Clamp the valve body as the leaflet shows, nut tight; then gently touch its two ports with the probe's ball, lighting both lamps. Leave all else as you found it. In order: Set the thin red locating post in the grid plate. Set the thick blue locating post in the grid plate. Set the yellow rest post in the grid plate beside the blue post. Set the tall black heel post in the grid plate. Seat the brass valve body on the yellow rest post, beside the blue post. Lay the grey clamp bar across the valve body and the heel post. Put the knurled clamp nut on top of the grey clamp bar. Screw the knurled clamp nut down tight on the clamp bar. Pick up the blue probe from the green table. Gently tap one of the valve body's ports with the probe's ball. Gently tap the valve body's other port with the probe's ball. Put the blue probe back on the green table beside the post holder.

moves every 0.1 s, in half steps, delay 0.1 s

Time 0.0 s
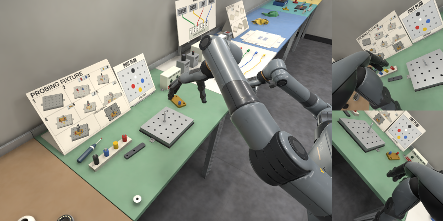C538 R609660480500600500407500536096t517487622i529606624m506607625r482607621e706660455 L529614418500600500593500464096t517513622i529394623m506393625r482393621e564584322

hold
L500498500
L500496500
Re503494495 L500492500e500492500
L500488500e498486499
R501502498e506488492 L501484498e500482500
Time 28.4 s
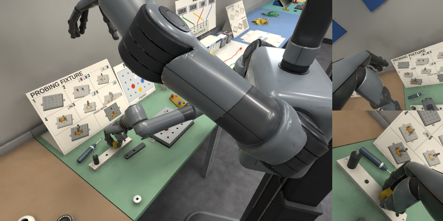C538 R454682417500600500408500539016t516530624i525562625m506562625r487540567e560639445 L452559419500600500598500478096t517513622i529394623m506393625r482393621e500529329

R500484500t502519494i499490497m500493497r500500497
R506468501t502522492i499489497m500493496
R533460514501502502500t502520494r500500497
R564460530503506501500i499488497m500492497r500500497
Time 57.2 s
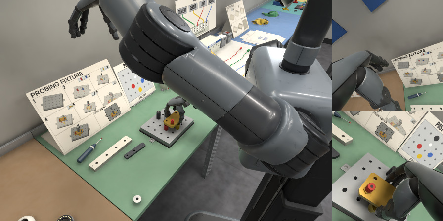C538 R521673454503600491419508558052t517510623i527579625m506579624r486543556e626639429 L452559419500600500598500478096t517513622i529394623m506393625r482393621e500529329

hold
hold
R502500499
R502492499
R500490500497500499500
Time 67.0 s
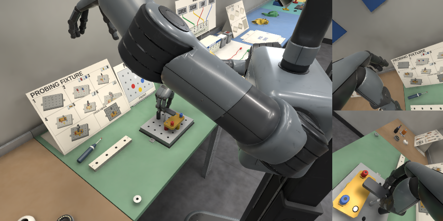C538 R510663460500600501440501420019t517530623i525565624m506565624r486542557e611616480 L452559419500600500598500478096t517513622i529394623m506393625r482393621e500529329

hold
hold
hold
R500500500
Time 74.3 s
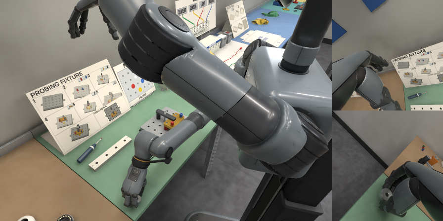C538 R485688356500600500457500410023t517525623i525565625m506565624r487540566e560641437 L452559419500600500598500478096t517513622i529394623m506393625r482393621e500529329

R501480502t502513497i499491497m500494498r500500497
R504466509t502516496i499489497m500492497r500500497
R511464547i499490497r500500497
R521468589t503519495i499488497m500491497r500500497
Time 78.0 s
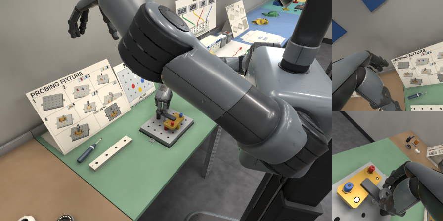C538 R510667461503600499459500409020t517527623i525565624m506564623r486543556e603613484 L452559419500600500598500478096t517513622i529394623m506393625r482393621e500529329

hold
R500502500t501514496i499493498m500495498
Rt501500500i500500501m500499500
R500500500t500499500i500501500m500501500
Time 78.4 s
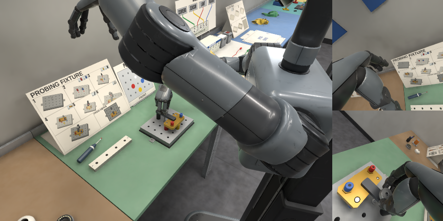C538 R510667461502600499459500409021t517527623i525565624m506564623r486543556e604613484 L452559419500600500598500478096t517513622i529394623m506393625r482393621e500529329

Rt500499500i500501500m500501500
Rt500499500i500502500m500502500
Rt500498500i500502500m500503500
Rt500491500i501509500m500510501r500498504
Rr500497506
Rr500498508
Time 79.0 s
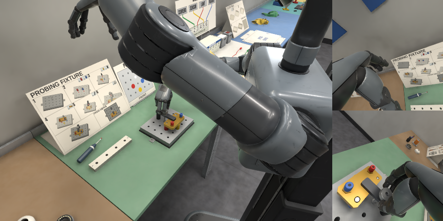C538 R510667461503600499459500409031t517522623i526570625m506570624r486542557e604613484 L452559419500600500598500478096t517513622i529394623m506393625r482393621e500529329

Rt499498500m500503500
Ri500501500r500500504
hold
Rr500500502
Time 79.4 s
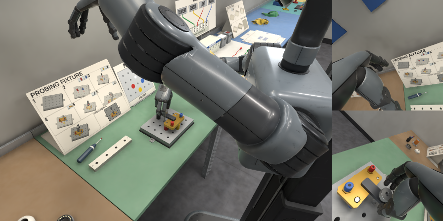C538 R510667461503600499459500409044t517516623i526576625m506577624r487540565e604613484 L452559419500600500598500478096t517513622i529394623m506393625r482393621e500529329

hold
hold
R494500487502500503500
R491500475502500506500
R499498469
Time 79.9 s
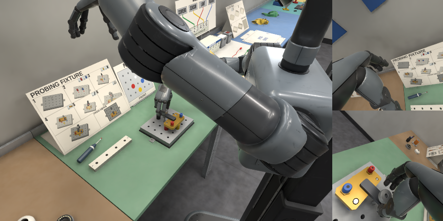C538 R509667460502600499459500409044t516516623i526577625m506577624r487540567e604614484 L452559419500600500598500478096t517513622i529394623m506393625r482393621e500529329

R509498470
R509500466500500500500t502506500
R501500464t502509500
R490498466t502513500
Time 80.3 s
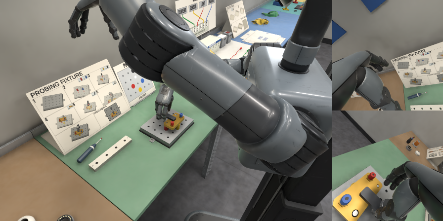C538 R510667454500600500458500409053t517507624i526577625m506577624r487540567e605614483 L452559420500600500598500478096t517513622i529394623m506393625r482393621e500529329

R477498472t500514499 L497500495
R467500486t497513499
R465500501
R473500513t496502500 L498502504
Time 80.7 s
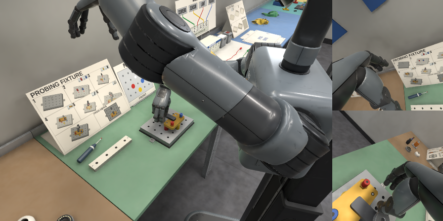C538 R506667449500600500458500409038t518522623i526577625m506577624r487540567e602616483 L452559418500600500598500478096t517513622i529394623m506393625r482393621e500529329

R481500519t499496500
R490500525t500494501
R499500529t500493501
R511500528t501492501 L502500499
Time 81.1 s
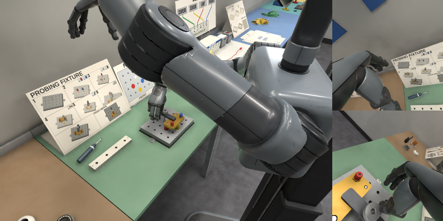C538 R502667453500600500459500409037t516523623i526577625m506577624r487540567e597617483 L452559419500600500598500478096t517513622i529394623m506393625r482393621e500529329

R523502525t501490501
R533502514t502490500
R535502503t504492500
R533502488 L504496500
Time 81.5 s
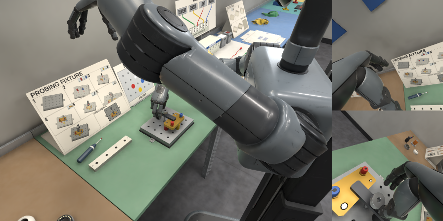C538 R505667458500600500459500409046t513515624i526577625m506577624r487540567e600615484 L451560419500600500598500478096t517513622i529394623m506393625r482393621e500529329

R524500475t506502500 L501498494
R513498468t504505500
R501500468t502507500 L498500497
R489500472t500509500 L497500499
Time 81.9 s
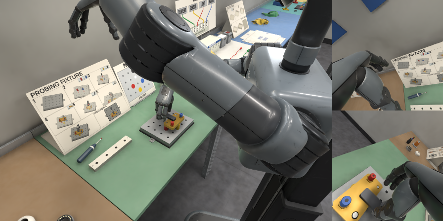C538 R510667453500600500458500409051t520509623i526577625m506577624r487540567e605614483 L452559419500600500597500478096t517513622i529394623m506393625r482393621e500529329

R478500476t498509500
R471500488t497507500
R468500499t495506500
R472500511t494502500
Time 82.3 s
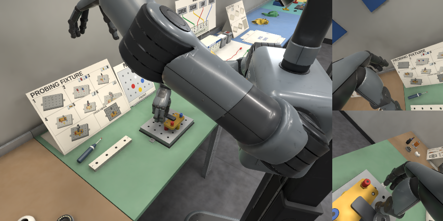C538 R506667449500600500458500409040t522520624i526577625m506577624r487540567e602616483 L452559419500600500598500478096t517513622i529394623m506393625r482393621e500529329

R476500522t494499500 L499502503
R488500529t496497500
R501500531t497496500
R513500527t499495500
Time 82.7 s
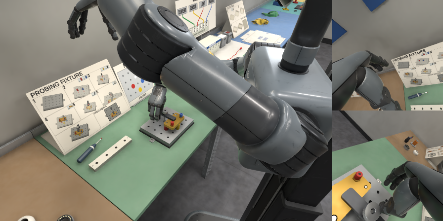C538 R502667454500600500459500409038t515522623i526577625m506577624r487540567e597616483 L452559419500600500598500478096t517513622i529394623m506393625r482393621e500529329

R521502522t501493500
R529502512t503493501
R534502502t505494501
R533502488t507497501
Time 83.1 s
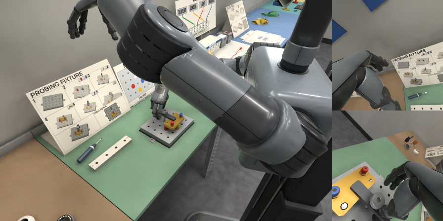C538 R505667458500600500459500409046t511514623i526577625m506577624r487540567e600615484 L451560419500600500598500478096t517513622i529394623m506393625r482393621e500529329

R527500476t508501500
R514498467t507505500
R502498463t505508500
R489500469t501509500
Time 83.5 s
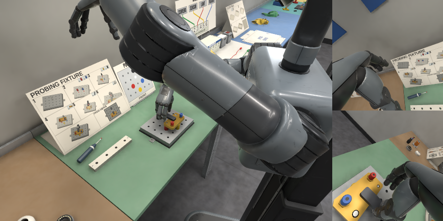C538 R510668455500600500459500409051t519509624i526577625m506577624r487540567e605614483 L452559419500600500597500478096t517513622i529394623m506393625r482393621e500529329

R477500475t499510500 L496502498
R470500486t497508499
R467500497 L497500499
R470500510t495502500
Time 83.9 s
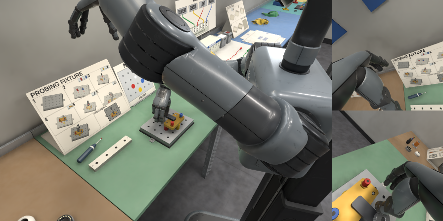C538 R506668449500600500458500409039t522521623i526577625m506577624r487540567e602616483 L452559419500600500598500478096t517513622i529394623m506393625r482393621e500529329

R478500521t494499500 L499500503
R490500528t495497500
R499500529t496495500
R511500528t498493501
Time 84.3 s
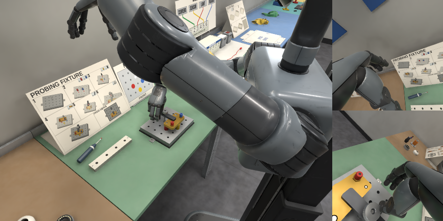C538 R502667453500600500459500409037t516524623i526577625m506577624r487540567e597616483 L452559419500600500598500478096t517513622i529394623m506393625r482393621e500529329

R521502522t500492501
R530502514t502491501 L501500502
R534502502t504493501
R533502488t507496501
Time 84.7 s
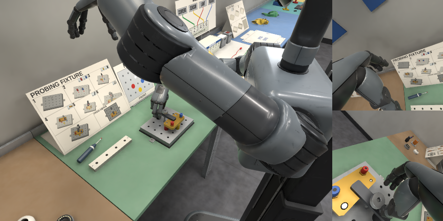C538 R505668458500600500459500409046t511514623i526577625m506577624r487540567e600615484 L451560419500600500598500478096t517513622i529394623m506393625r482393621e500529329

R525500477t508501500
R514498467t507504500
R502498463t505507500
R488500467t502509500 L498500497
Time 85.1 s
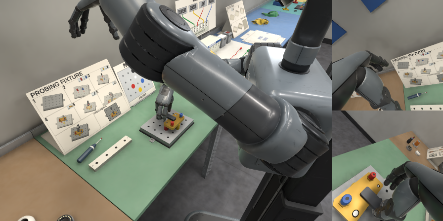C538 R510668454500600500459500409052t519508624i526577625m506577624r487540567e605614483 L452559419500600500597500478096t517513622i529394623m506393625r482393621e500529329

R477500475t499510500 L498500497
R471500485t497509499
R467498497t496507499
R470500510t495502499
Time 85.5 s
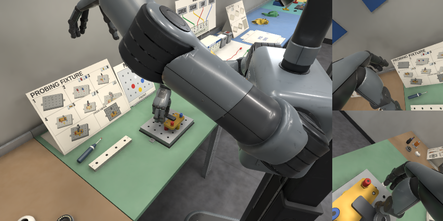C538 R507668449500600500458500409042t523518624i526577625m506577624r487540567e602616483 L452559419500600500598500478096t517513622i529394623m506393625r482393621e500529329

R476502522t494499500 L498502504
R488502526t495497500
R499500529t495495501
R511500528t497493501
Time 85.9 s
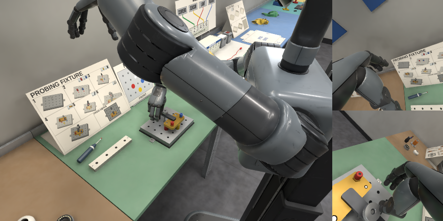C538 R502668453500600500459500409036t516524622i526577625m506577624r487540567e597616483 L452559419500600500598500478096t517513622i529394623m506393625r482393621e500529329

R522500524t499491501
R530502514t501491501
R533502503t504492501
R525500498t506496501 L504498500
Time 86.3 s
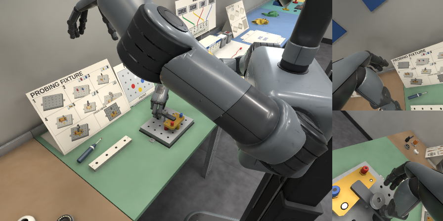C538 R505668458500600500459500409046t510514623i526577625m506577624r487540567e600615484 L451560419500600500598500478096t517513622i529394623m506393625r482393621e500529329

R511500495t507500501
Rt506503500
Rt504505500 L498500497
R500500496t503507500
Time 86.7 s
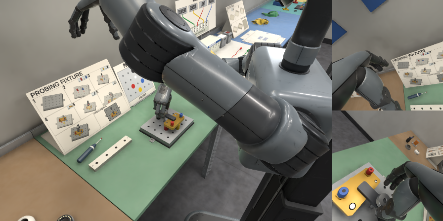C538 R508668458500600500459500409050t516510624i526577625m506577624r487540567e603614484 L452559419500600500598500478096t517513622i529394623m506393625r482393621e500529329

R509498487t502508499
R516498478t502509499
R513500468t502511499
R502498463t501512499
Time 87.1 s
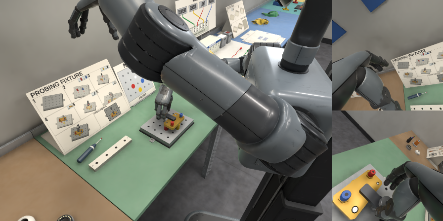C538 R510668456500600500459500409050t519510624i526577625m506577624r487540567e605614484 L452559419500600500598500478096t517513622i529394623m506393625r482393621e500529329

R488498467t499513499
R477498475t498511499
R470500486t496506500
R471502500t497501500
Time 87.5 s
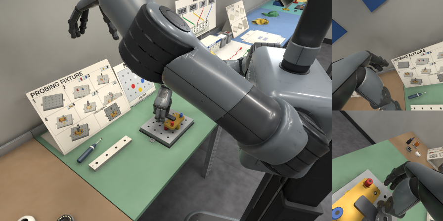C538 R507668449500600500459500409037t519523623i526577625m506577624r487540567e603615483 L452559419500600500598500478096t517513622i529394623m506393625r482393621e500529329

R476500511t498495501
R481498519t499494501
R490500525t499493501
R499502529t499492500
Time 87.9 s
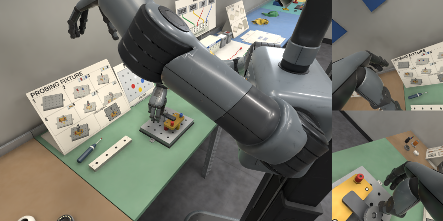C538 R502668452500600500459500409038t517523623i526577625m506577624r487540567e597616483 L452559419500600500598500478096t517513622i529394623m506393625r482393621e500529329

R512502530t500491500 L500500504
R523502528t501489500
R532502517t502490501
R537502502t504492501
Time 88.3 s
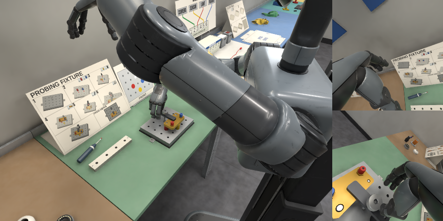C538 R504668457500600500459500409044t513516623i526577625m506577624r487540567e599615484 L451560419500600500598500478096t517513622i529394623m506393625r482393621e500529329

R535500487t506497501
R524500475t506502500 L501498494
R511500469t504505500 L498500494
R501500468t502507500
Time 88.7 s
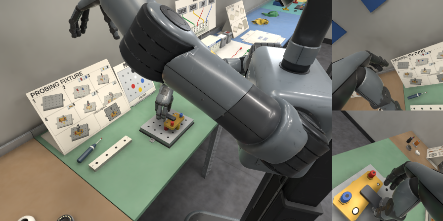C538 R510668456500600500459500409052t518508624i526577625m506577624r487540567e605614484 L453559419500600500597500478096t517513622i529394623m506393625r482393621e500529329

R487500473t500508500
R478498476t498508500
R472498487t496508500 L499500498
R468500499t495506499
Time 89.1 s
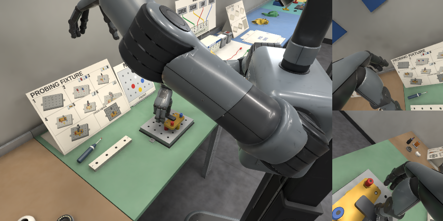C538 R508668449500600500458500409045t522516624i526577625m506577624r487540567e603615483 L452559419500600500598500478096t517513622i529394623m506393625r482393621e500529329

R470500512t494503499
R476502522t494500499 L498502504
R488502529t496497500
R501500531t498496500
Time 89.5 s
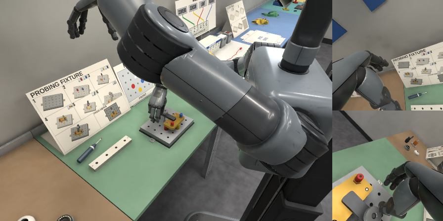C538 R502668452500600500459500409038t516522623i526577625m506577624r487540567e597616483 L452559419500600500598500478096t517513622i529394623m506393625r482393621e500529329

R513500527t499495501
R521500522t501493501
R530502514t502492501 L503498501
R535502503t504494501
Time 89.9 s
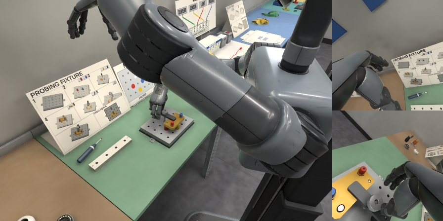C538 R504668457500600500459500409042t512518623i526577625m506577624r487540567e599615484 L452559419500600500598500478096t517513622i529394623m506393625r482393621e500529329

R534502490t507497501
R527500476t508501501
R514498467t507505500 L501498494
R501498464t505508500
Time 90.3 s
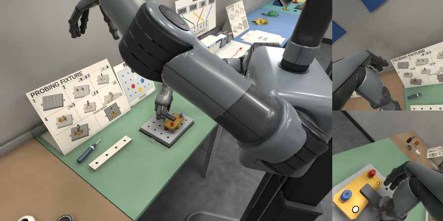C538 R510668456500600500459500409052t517508624i526577625m506577624r487540567e605614484 L452559420500600500597500478096t517513622i529394623m506393625r482393621e500529329

R488500470t502509500
R478500474t500510499 L496502498
R471498485t498508499 L497502499
R467498497t496506499
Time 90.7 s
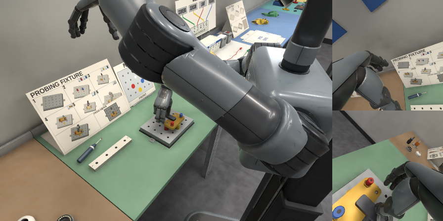C538 R508669449500600500458500409043t523517624i526577625m506577624r487540567e603615483 L452559419500600500598500478096t517513622i529394623m506393625r482393621e500529329

R469500511t495502500
R477502520t494499500 L499500503
R488500526t495496500
R501500531t496495500
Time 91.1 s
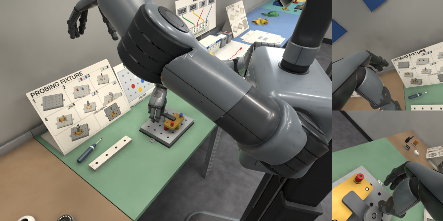C538 R502668452500600500459500409037t518523623i526577625m506577624r487540567e597616483 L452559419500600500598500478096t517513622i529394623m506393625r482393621e500529329

R511500528t498494501
R522502524t500492501
R530502514t502491501 L503500501
R534502504t503492501
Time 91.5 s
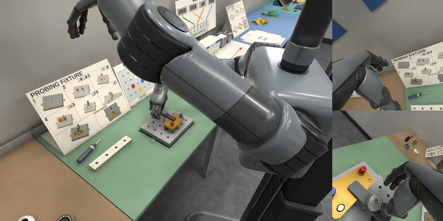C538 R504668457500600500459500409041t512519623i526577625m506577624r487540567e599615484 L452559419500600500598500478096t517513622i529394623m506393625r482393621e500529329

R525500498t506496501
R512500492t507501501
Rt505503500
Rt504505500
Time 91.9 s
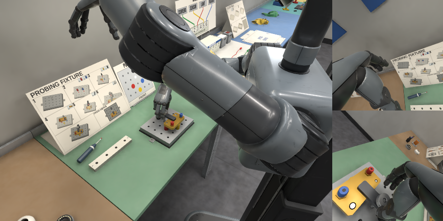C538 R508668458500600500459500409050t516510624i526577625m506577624r487540567e603614484 L452559419500600500598500478096t517513622i529394623m506393625r482393621e500529329

R501500497t504507500
R511500488t503509500 L499500498
R521498477t502510499
R515498469t502511499
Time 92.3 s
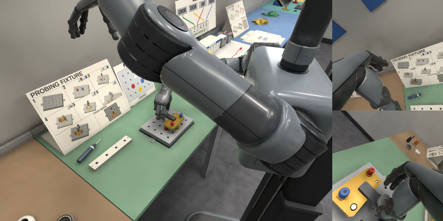C538 R509669457500600500459500409050t518510624i526577625m506577624r487540567e604613484 L452560419500600500598500478096t517513622i529394623m506393625r482393621e500529329

R503498465t501511499
R487498465t500510499 L498500497
R475500473t498507499
R469500485t498502500
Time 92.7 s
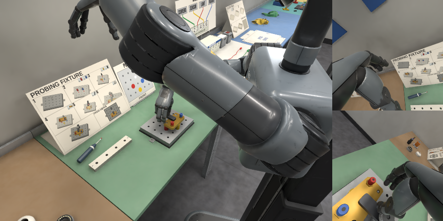C538 R509668450500600500459500409039t520521623i526577625m506577624r487540567e605614483 L452559419500600500598500478096t517513622i529394623m506393625r482393621e500529329

R468500499t498496501
R472498511t498495501
R477500520t499495500
R488500529t499496500
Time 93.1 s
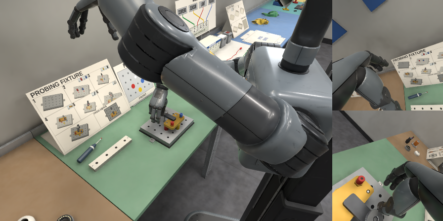C538 R502668450500600500459500409040t518520624i526577625m506577624r487540567e598616483 L452559419500600500598500478096t517513622i529394623m506393625r482393621e500529329

R500500533t499496500
R512500533t499494501
R526502529t500492501
R534502516 L504498502
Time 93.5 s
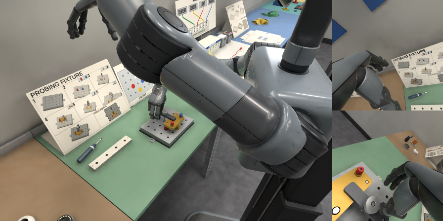C538 R502668456500600500459500409041t515519623i526577625m506577624r487540567e597615484 L451560419500600500598500478096t517513622i529394623m506393625r482393621e500529329

R538502504t503494500 L504498502
R526500495t505498500 L503498498
Rt504502500
Rt503503500
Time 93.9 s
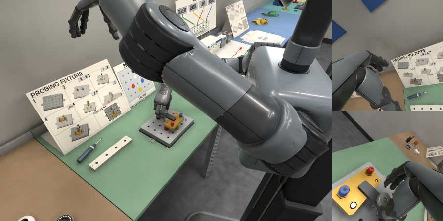C538 R508669458500600500459500409049t517511624i526577625m506577624r487540567e603613484 L452559419500600500598500478096t517513622i529394623m506393625r482393621e500529329

Rt502505500
R501500502t500501500i500497500m500497500
R505500508i499495500m500495500
R510500515t499501500i499495500
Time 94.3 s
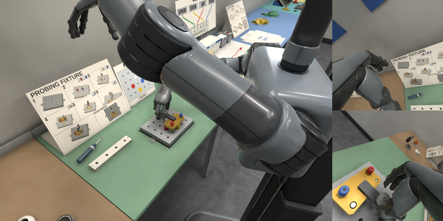C538 R508669458500600500459500409047t518511624i526575625m506575624r487540567e603613484 L452559419500600500598500478096t517513622i529394623m506393625r482393621e500529329

R509500513i499494500m500495500
R504500507i499494500m500495500
Ri499494500m500495500
Ri499494500m500495500
